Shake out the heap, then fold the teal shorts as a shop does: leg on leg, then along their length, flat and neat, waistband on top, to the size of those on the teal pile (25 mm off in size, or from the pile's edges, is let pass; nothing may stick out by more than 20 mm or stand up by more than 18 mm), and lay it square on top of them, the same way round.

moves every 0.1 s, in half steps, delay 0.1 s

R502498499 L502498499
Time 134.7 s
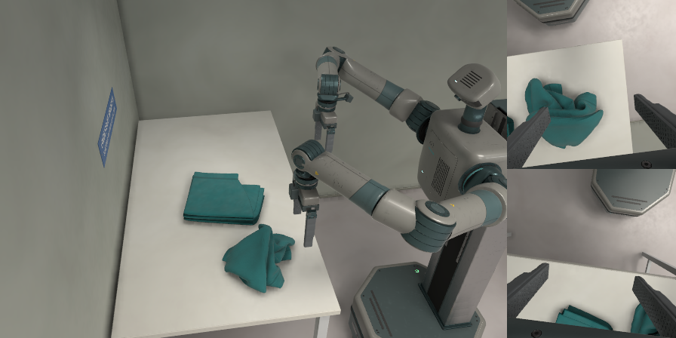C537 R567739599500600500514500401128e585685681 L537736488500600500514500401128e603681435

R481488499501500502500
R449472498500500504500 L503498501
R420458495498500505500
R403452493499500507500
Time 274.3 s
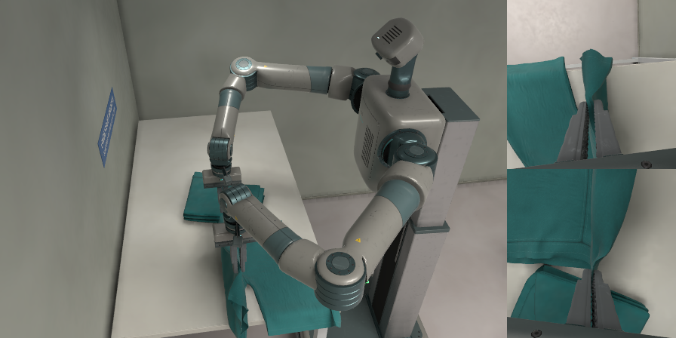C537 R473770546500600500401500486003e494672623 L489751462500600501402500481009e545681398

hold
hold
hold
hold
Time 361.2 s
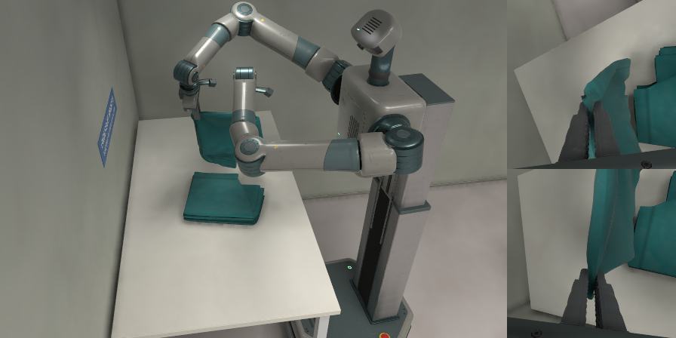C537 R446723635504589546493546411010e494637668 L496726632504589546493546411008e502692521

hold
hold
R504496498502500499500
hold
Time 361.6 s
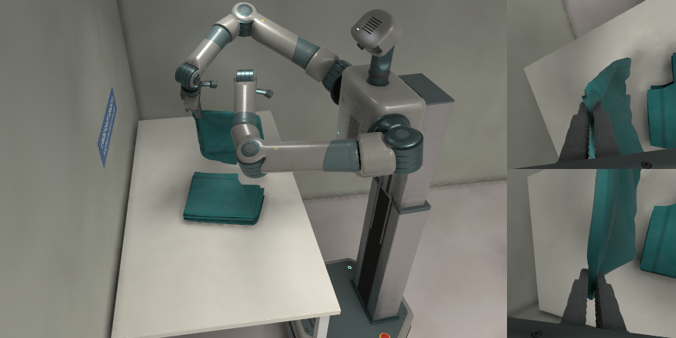C537 R446724640504587549493550413010e494637669 L497727637504587550493550414008e503695523

hold
hold
hold
L505496497500500500500
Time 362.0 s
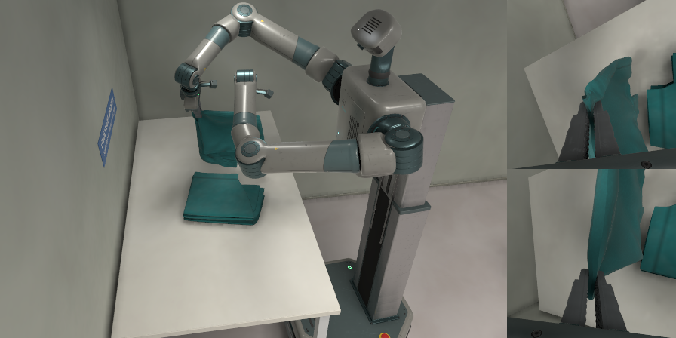C537 R446724640504587550493550414010e494638669 L497727637504587550493550414008e503695523

hold
R503496496
L504498498
hold
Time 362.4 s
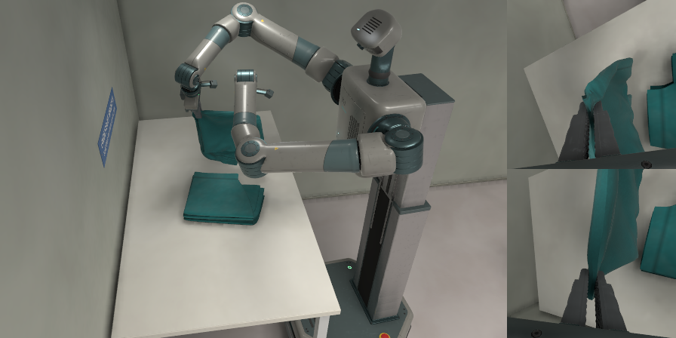C537 R446724640504587550493550414010e494637669 L497727637504587550493550414008e503694523

hold
hold
hold
hold
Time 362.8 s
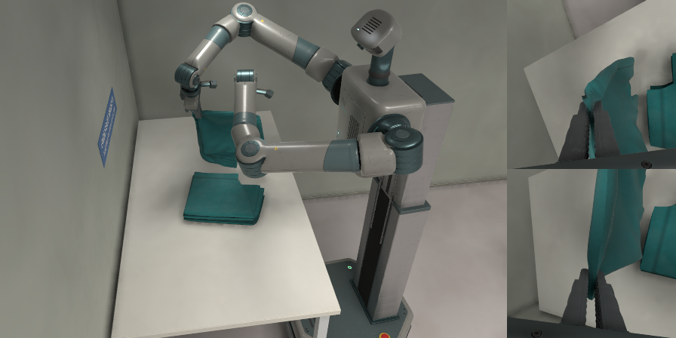C537 R446724639504587550493550414010e494638669 L497727637504587550493550414008e503694523

hold
hold
hold
hold
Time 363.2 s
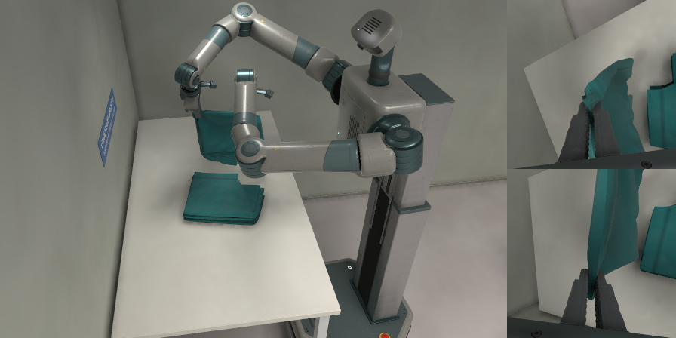C537 R446724639504587550493550414010e494638669 L497727637504587550493550414008e503694523

hold
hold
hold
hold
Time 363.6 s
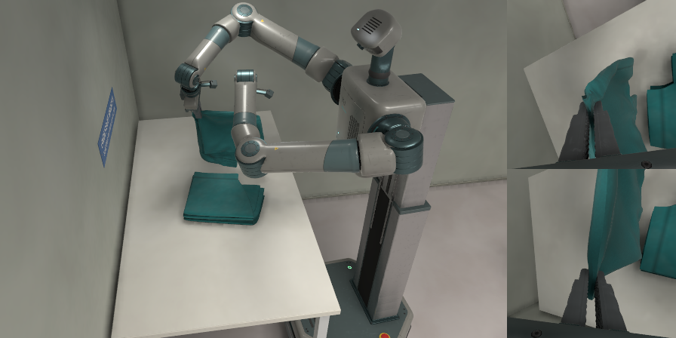C537 R446724639504587550493550414010e494638669 L497727637504587550493550414008e503694523

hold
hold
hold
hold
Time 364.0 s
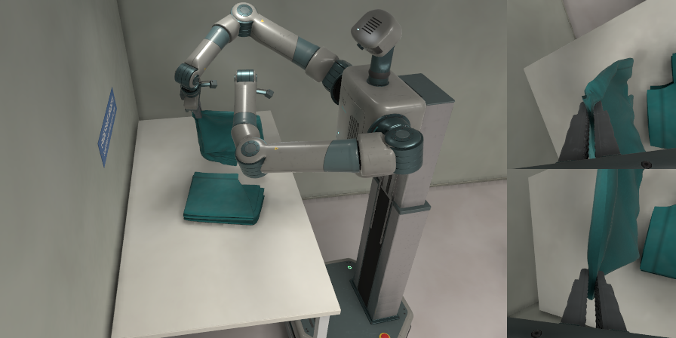C537 R446724639504587550493550414010e494637669 L497727637504587550493550414008e503694523

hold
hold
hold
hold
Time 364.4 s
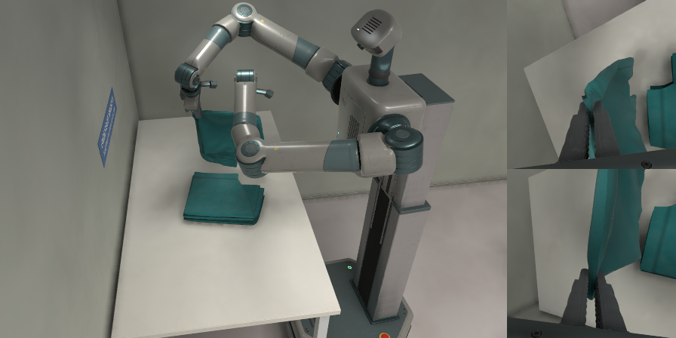C537 R446724639504587550493550414010e494638669 L497727637504587550493550414008e503694523

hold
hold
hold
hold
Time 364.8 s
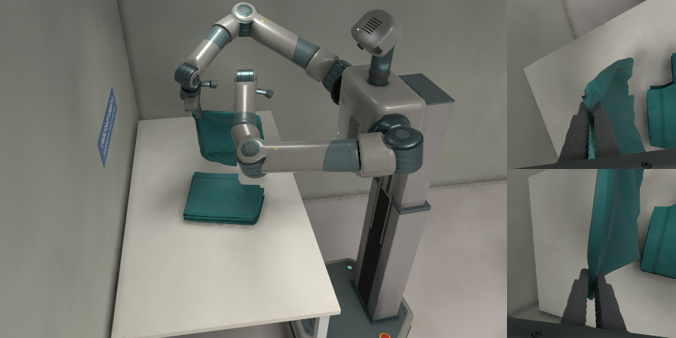C537 R446724639504587550493550414010e494638669 L497727637504587550493550414008e503694523

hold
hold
R504514503503500501500 L505514504504500498500
R504532507506500499500 L505532509506500499500
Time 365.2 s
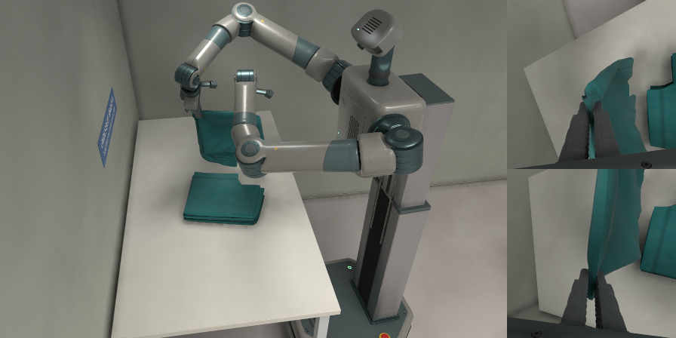C537 R446724639504587550493550414010e494638669 L497727637504587550493550414008e503695523

R504548512509500500500 L505548513509500500500
R502552512509500500500 L502552512509500500500e507540492
R503548501e480546492 L503548501e506538486
R502542487504498500500e477546487 L502542487506500499500
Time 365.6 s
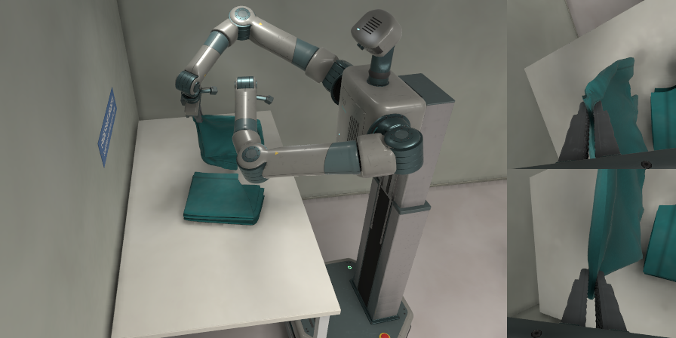C537 R446732641505584553493554416010e491643668 L497735640504585553493553416008e504701522

R502538478e476542481 L502538478
R502538474503500501500e476532472 L502538474
R500536470503500501500e479524468 L501538472
R501536472 L501538472503500501500
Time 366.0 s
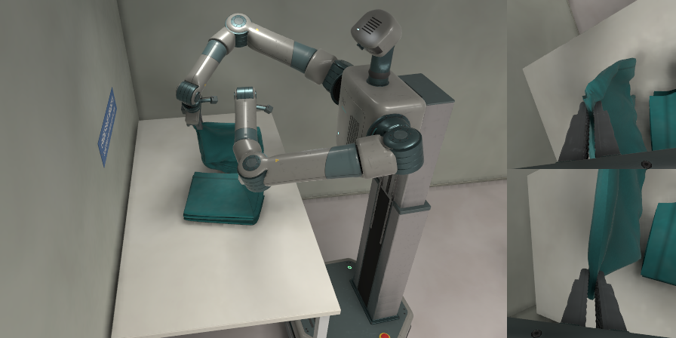C537 R446738639505584555493555417010e489647666 L497741637505584555493555417008e504706519

R501534468 L501534468
R501532463503500501500 L501532463
R499530460 L502532461504500498500
R500532457 L498532458
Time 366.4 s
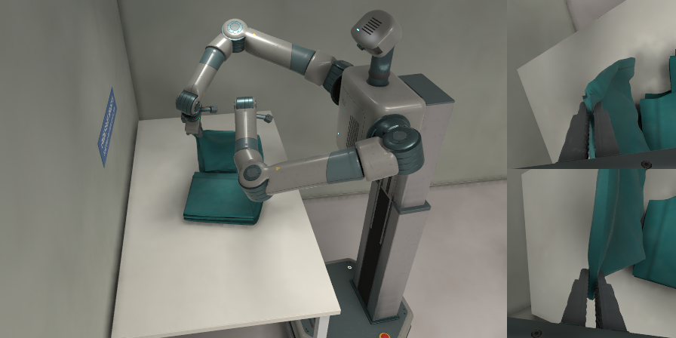C537 R446745633504583556493556417010e484651658 L497748632504583556493556417008e506712511

R500530457 L500532457
R500530457502500499500 L500530457503500501500
R499524455 L499524455503500501500
R499520451504500500500 L499518451504500500500
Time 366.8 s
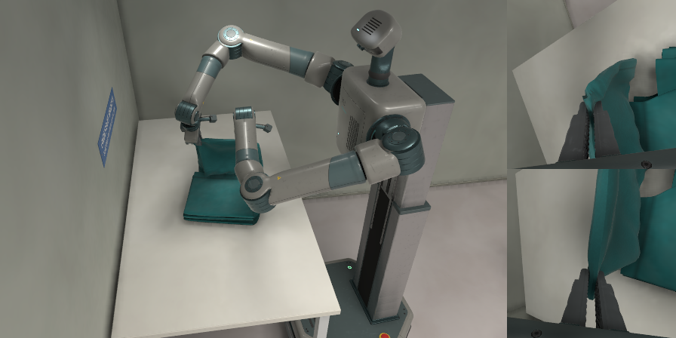C537 R445750627505582556493557418010e482654653 L496753626505582557494557418008e507715506

R499516446 L499514448
R498512445505500502500 L499512446506500499500
R498512445504500500500 L499512446
R499512446504500500500 L499514446506502499500
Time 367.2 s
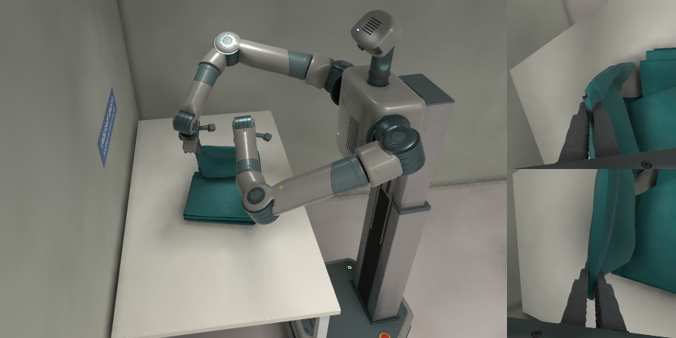C537 R444754618505581559493559419010e478658642 L495757617505581559494559419008e509720494

R499512446504500500500 L499514446
R499514446504500500500 L499514446504500500500e516512441
R499516448504500500500 L499516448504500500500
R498518449504498500500 L500520450504500500500
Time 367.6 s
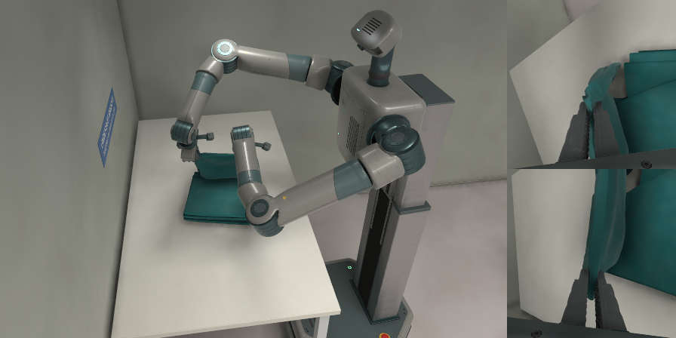C537 R444756611505580560493561421010e477661635 L495759609505579561493561421008e511722488

R500522453504498500500 L500522453506500499500
R498522454505500502500 L500522453
R500524453505500502500 L498522454504500500500
R500524453 L501524454504500500500
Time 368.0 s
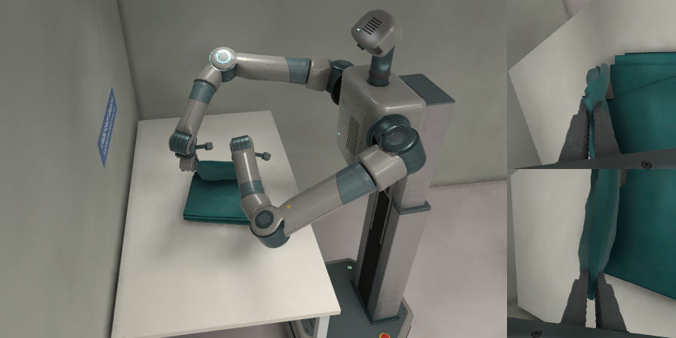C537 R443760603505578563494563422010e475665626 L494763601505578563494563422008e514725479

R498522454504500500500 L501524454506500499500
R499522455 L500522457
R501514468 L499516469
R501508481
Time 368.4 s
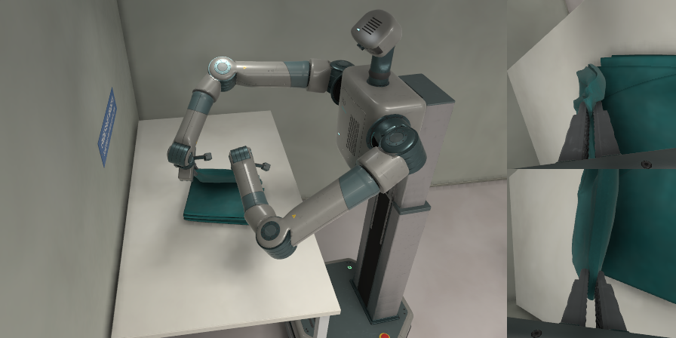C537 R443764595506576565494565424010e475670617 L494767594505576565494565424008e519728471

R502502495501498502500 L502502495
R502498499
hold
R502496499500500500500
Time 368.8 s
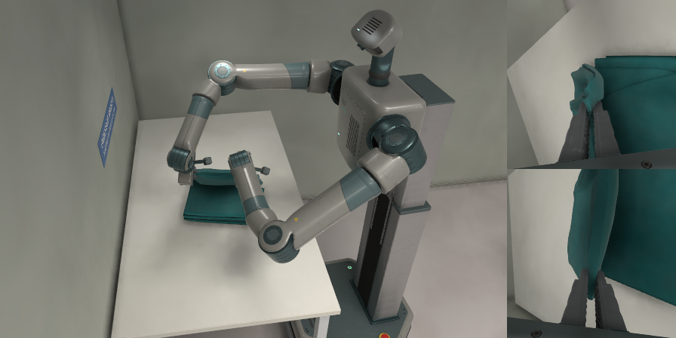C537 R443765593505576565494565424010e475671614 L493768592505576565494565424008e520729470

hold
hold
hold
R504498498 L504498498
R502504490502500499500 L502502492503500501500
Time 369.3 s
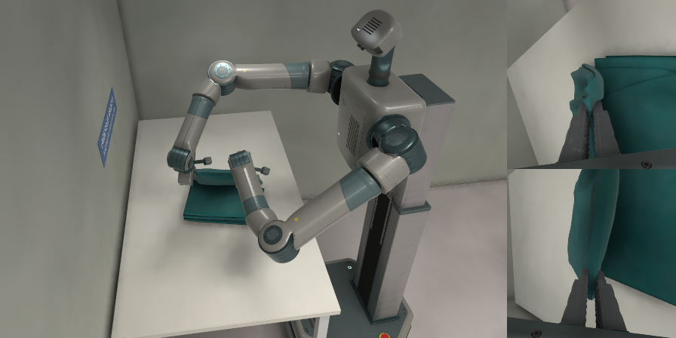C537 R442765593505576565494565424010e475671614 L493768592505576565494565424008e520729470

R501510481503500501500 L502510483
R500516475504500500500 L500514475504500500500
R500518470 L500516470504500500500
R500520470504500500500 L500518470504500500500
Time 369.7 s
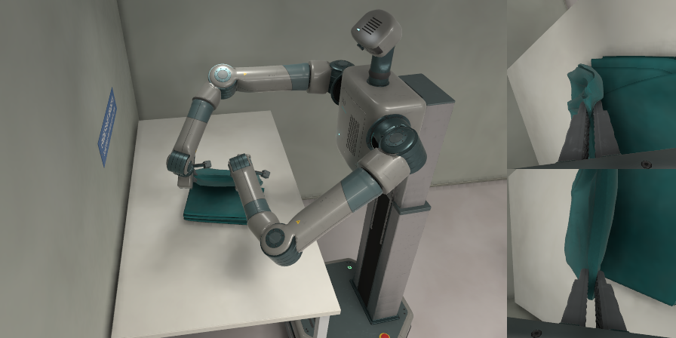C537 R442767591505575566494566425010e475673611 L493770589505575566494566425008e521730468

R501520472 L501518472504500500500
R499518473503500501500 L499518473504500500500
R501518472503500501500 L499516473
R501518472504500500500 L501516472504500500500
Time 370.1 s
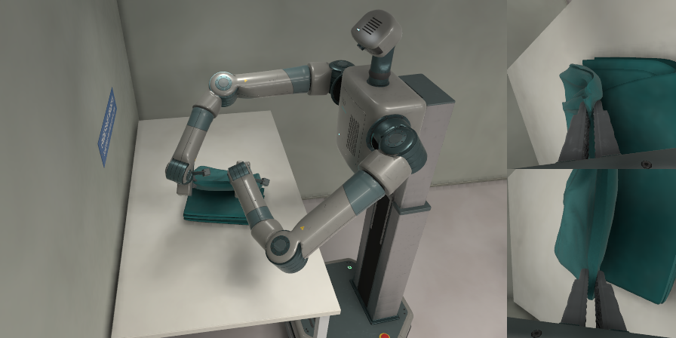C537 R442771586506574567494568427010e476678605 L493773585505573568494568427008e525732463

R498518471 L501518472
R498522471504500500500 L501518472504500500500
R498524471 L499520473
R501526472503498501500 L499520473504500500500
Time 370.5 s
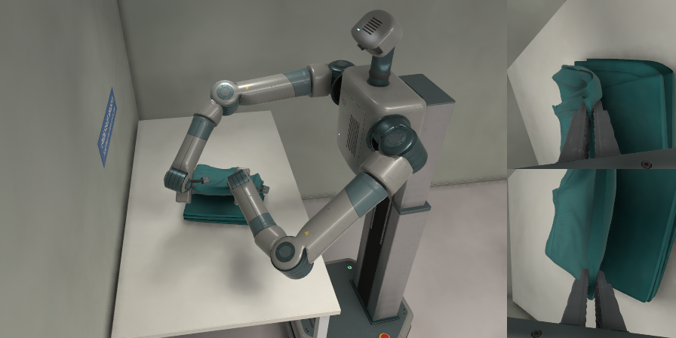C537 R441775581506572569494569428010e478683598 L492776580505572569494570428008e528734459

R501526472503498501500 L501520472
R501526472505500502500 L501520472504500500500
R501524472 L498520471504500500500
R500524475504500500500 L499522473
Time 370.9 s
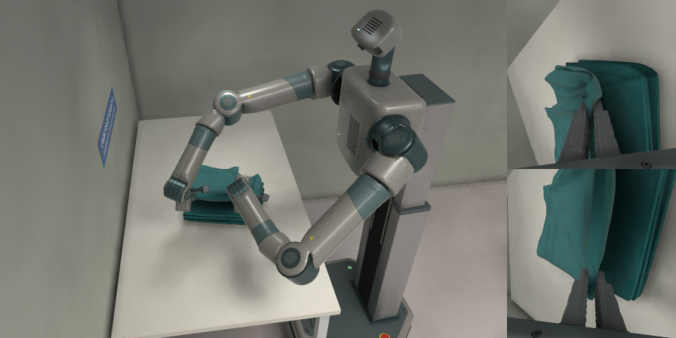C537 R441779577506570571494571430010e480688591 L492780576505570571494571430008e532736456

R499522478 L500520475504500498500
R500522479503498501500 L501520477
R501520481 L500516479503500501500
R501514486503500501500 L501512486
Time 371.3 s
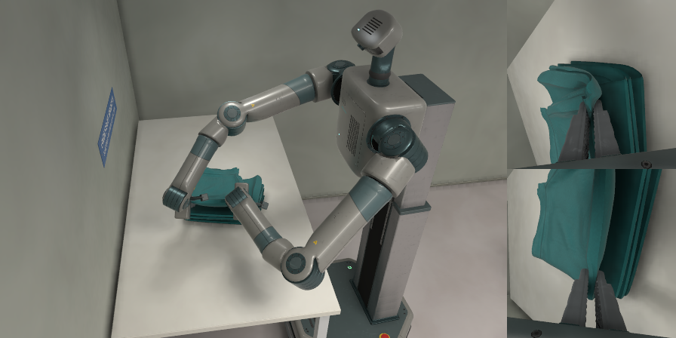C537 R441783573506569572495572431010e483695583 L492784571506569572495572431008e535738453

hold
R502500499500500500500 L501502497500500500500
hold
hold
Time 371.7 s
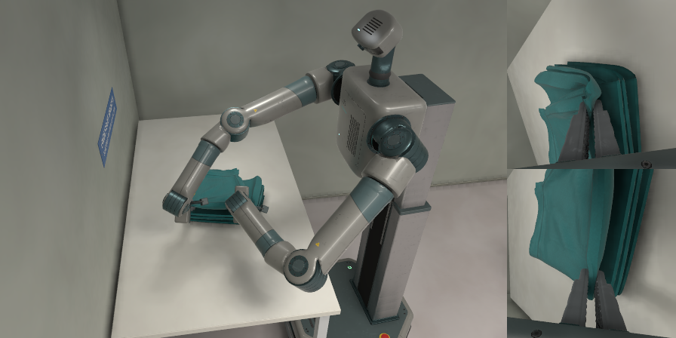C537 R441785571506568573495573432010e486698579 L492785570505568573494573432008e537738451

hold
R503498501
R504496503500500500508 L503498501500500500510
R505494504 L502494504
R504492507500500500510 L503492505
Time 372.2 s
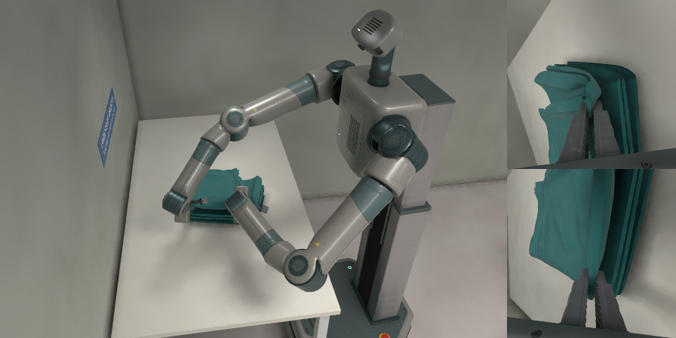C537 R441785571506568573495573432012e486698580 L492785570506568573495573432013e537738452

R503490510500500500506 L503488510
R503490510500500500505 L503490510500500500509
R503488510 L503490510e488492504
R505488509500500500511 L502490508500500500509
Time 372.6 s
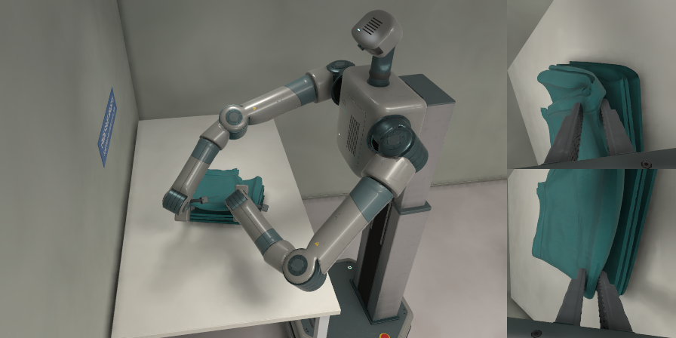C537 R441784572506568573495573432025e485697581 L492784571506568573495573432027e536738452

R505488509 L502488508
R503486505 L502486504
R503484496 L502482495
R502480487 L502480487
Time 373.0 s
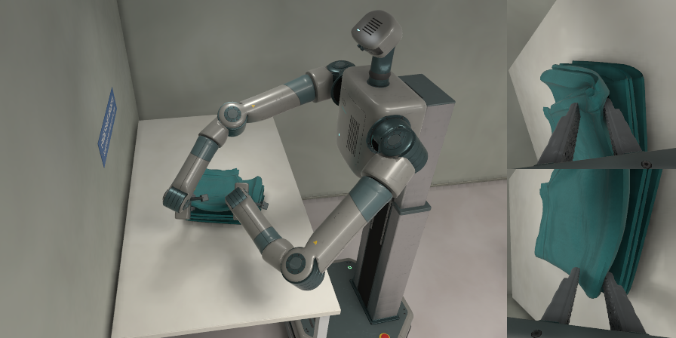C537 R441782573506568573495573432036e484695583 L492782572506568573495573432036e535737452

R501478481 L501478481
R501476481 L500478479
R501478481 L500478479
R500478479 L499478480
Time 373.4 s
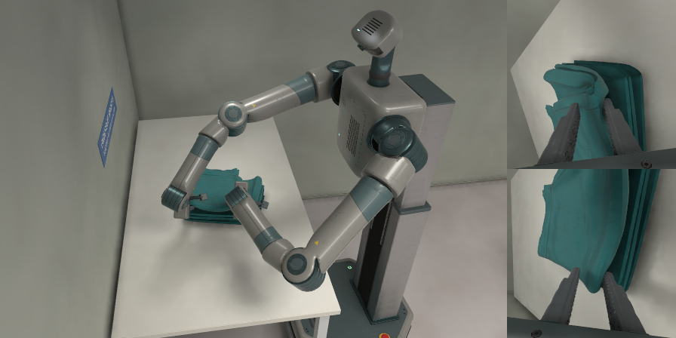C537 R440779570506568573495573432036e484694581 L492779569505568573495573432036e535735449

R502478478 L499478480
R503476480 L500478479
R501476481 L500478479
R501476481 L500478479
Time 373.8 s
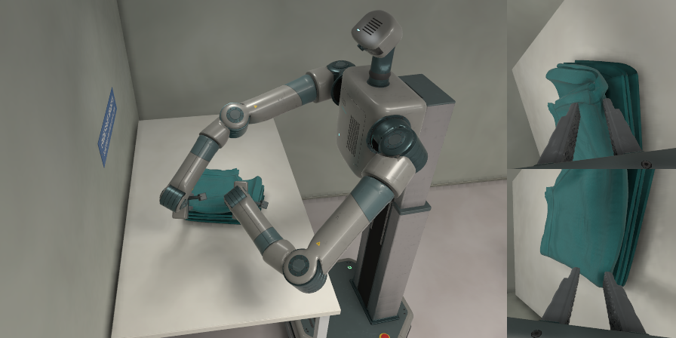C537 R440776566506568573495573432036e486693577 L491776565506568573495573432036e536733447

R501478481 L499478480
R500472484496500500500 L500472482496500500500
R500460484488500502500 L500460484488500502500
R500448487481500503503 L501450486480500501503
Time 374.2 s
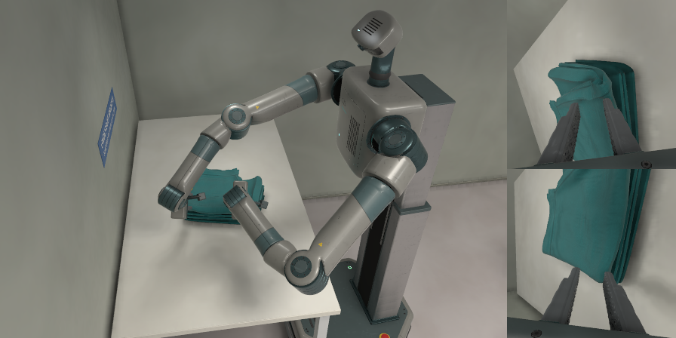C537 R440772563506569573495573432036e487692574 L491772562505568573495573432036e536731444

R501444488477500503500e473426546 L500444487476500502500
R502442487476500502500 L501444486476502502500
R502440487476500502500 L501442486476502502500
R504450486479500500500 L501452486480500501500
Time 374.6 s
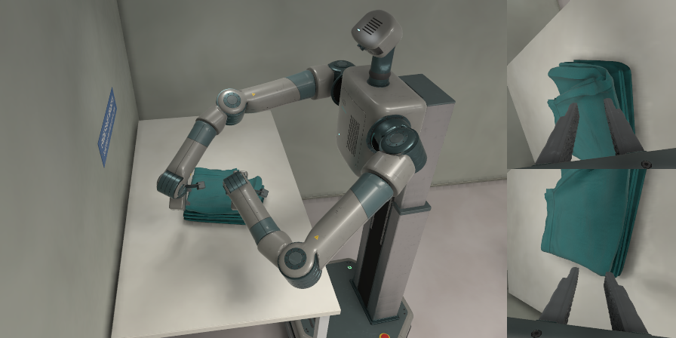C537 R439764560505576564494565424039e482680582 L491764559505576564494564424039e531722444

R502466492487500500500 L501468493487500500500
hold
R503494501
hold
